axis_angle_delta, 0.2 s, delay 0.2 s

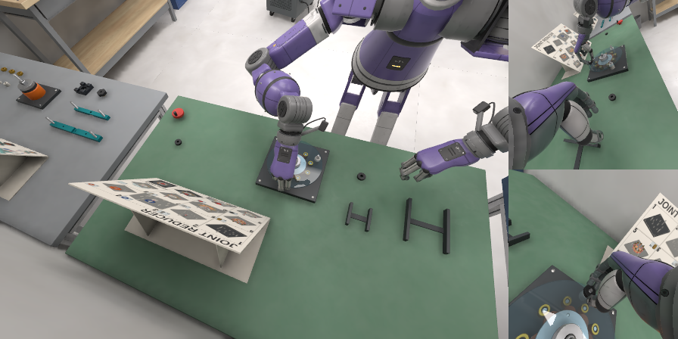R 537 -231 57, 1 0 -100, 100 5 1, 15, tips 11 32 123, 24 62 125, 8 60 125, -10 43 55. L 419 99 102, 0 0 -100, -50 87 0, 35, tips 15 -22 124, 24 -72 125, 6 -71 125, -10 -40 66. Base. Camera 840 -165 696, -42 -24 -88, -36 93 -8

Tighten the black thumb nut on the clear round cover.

right position: -0.2 0.2 0.0; rotation: 0.01 0.01 -1.00 19.7; gripper: 0.0; thumb: 1.5 3.1 -1.4; index: -0.3 -2.0 -0.8; middle: -0.3 -1.3 -0.6; ring: 0.0 0.0 0.0
left position: 0.0 0.0 0.0; gripper: 3.5; thumb: 0.0 0.0 0.0; ring: 0.0 0.0 0.0
base: 0.0 0.0 0.0
